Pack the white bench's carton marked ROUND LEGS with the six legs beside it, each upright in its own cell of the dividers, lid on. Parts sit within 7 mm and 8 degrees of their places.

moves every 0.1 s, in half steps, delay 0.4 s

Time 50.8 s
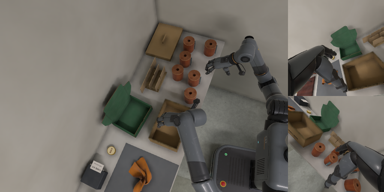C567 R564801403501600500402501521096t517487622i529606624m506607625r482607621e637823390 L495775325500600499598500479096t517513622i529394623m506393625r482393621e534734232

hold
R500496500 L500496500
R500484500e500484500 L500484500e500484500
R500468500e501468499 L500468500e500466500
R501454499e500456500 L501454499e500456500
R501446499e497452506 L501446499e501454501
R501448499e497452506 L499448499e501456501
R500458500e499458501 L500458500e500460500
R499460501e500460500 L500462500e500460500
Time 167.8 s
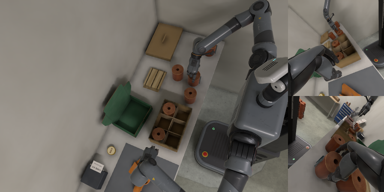C567 R535842422499600498461498408049t515503623i528593625m506544568r487540560e615746459 L469806285500600500478500403026t516475624i525432625m506432625r487460567e536759218

R501484499m500501498r500501499
R500460500
R499430499
R500406497
R501392499499500499500
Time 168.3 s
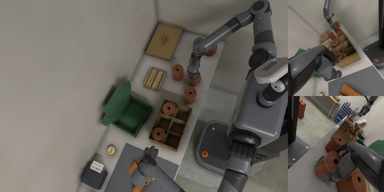C567 R536841422499600498461498408049t516503624i528593625m506544564r487541557e615745459 L469806285500600500478500403026t516475624i525432625m506432625r487460567e536759218

R494396492
R482412479
R465438459e477496503
R443466441e451518513
R431486425e425536516
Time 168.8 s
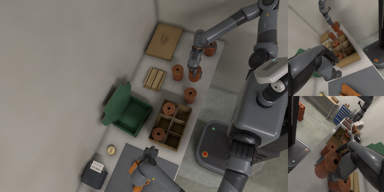C567 R535817421499600498461498408049t516503624i528593625m506545564r487542557e621733456 L469806285500600500478500403026t516475624i525432625m506432625r487460567e536759218

R426494418
R425496417
R426496415
R433496414499506501500
R443498410499514501500
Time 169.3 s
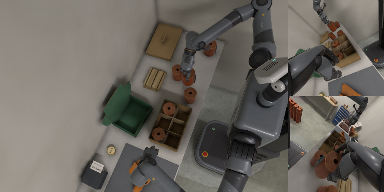C567 R520809405500600498461498408049t516503624i528593625m506545564r487542557e607739459 L469806285500600500478500403026t516475624i525432625m506432625r487460567e536759218

R459498405499522501500e433514482
R474498398500530503500
R486496395500536503500
R491496393499538501500
R491496393499538501500
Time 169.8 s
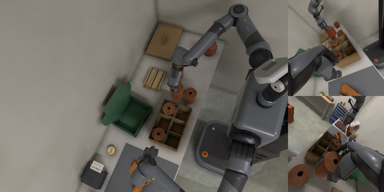C567 R503809381501600498453499412049t516503624i528593625m506545564r487542557e583748456 L469806285500600500478500403026t516475624i525432625m506432625r487460567e536759218

R490498394499540501500
R490498394499540501500
R490498394499540501500
R490496394499538501500
R490496394499538501500
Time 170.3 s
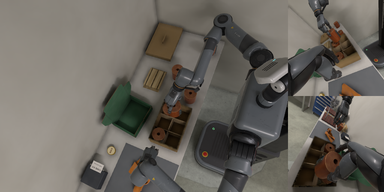C567 R499808353500600499425499433049t516503624i528593625m506545564r487542557e565756447 L469806285500600500478500403026t516475624i525432625m506432625r487460567e536759218

R491502404500536500500
R493510422500530500500
R496514448499520501500
R499514476499510501500
R500508494
